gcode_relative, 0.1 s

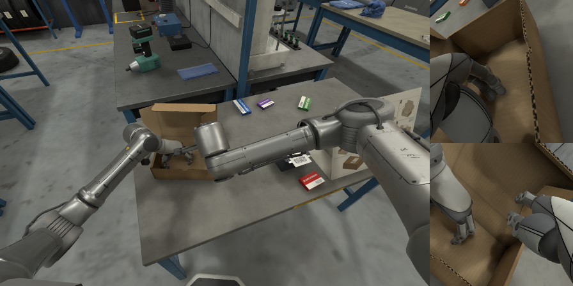R 546 72 149, 1 1 -100, 98 20 2, 41, tips 30 104 101, 29 155 104, 5 167 104, -19 156 105. L 586 188 18, 1 0 -100, -40 92 -1, 74, tips 11 -5 134, 25 -95 135, 6 -96 135, -11 -43 71. Base. Head 3 49. Camera 130 4 697, 65 4 -76, 6 -100 0

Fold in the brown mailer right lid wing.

T1 G91 G1 X-13.0 Y-1.7 Z0.5 A-0.2 B0.1 C1.3 S41.1
T2 G91 G1 X0.0 Y0.0 Z0.0 A0.0 B0.0 C0.0 S72.8
